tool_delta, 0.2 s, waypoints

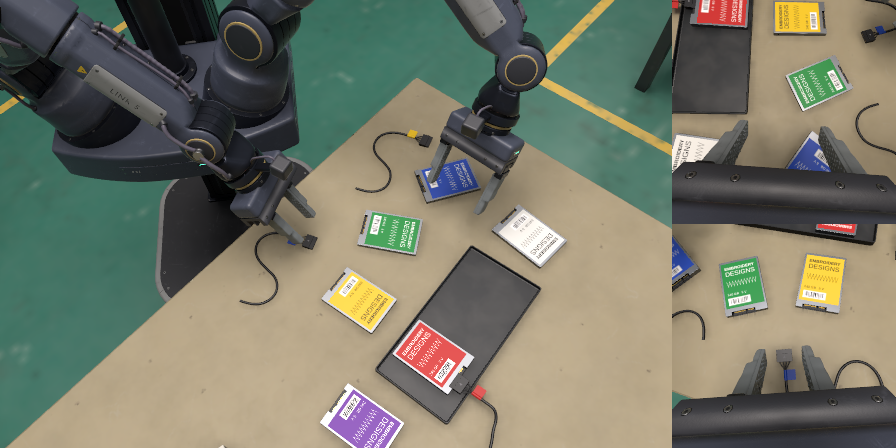R -127 816 480, 48 86 -19, -37 0 -93, 41. L 128 801 522, -35 86 -37, -73 0 68, 83. Camera 878, -7 86 50, 100 8 0

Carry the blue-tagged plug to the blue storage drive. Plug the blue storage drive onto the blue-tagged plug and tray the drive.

R500500500 L477511487490500517500
